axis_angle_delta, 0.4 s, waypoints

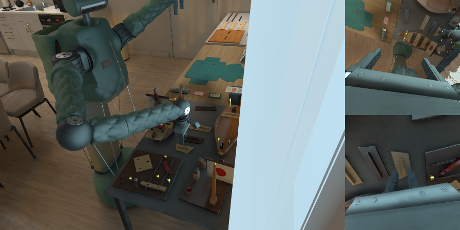R 668 -194 66, 0 0 -100, 2 -100 0, 24. L 523 196 623, 0 0 -100, 14 -99 0, 110. Camera 1042 -1044 907, -36 73 -58, 92 39 -8

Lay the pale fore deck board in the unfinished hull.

right position: -0.3 0.1 -4.3; rotation: 0.06 0.64 -0.76 1.0
left position: 0.0 0.1 0.0; rotation: -0.92 0.11 -0.38 0.1
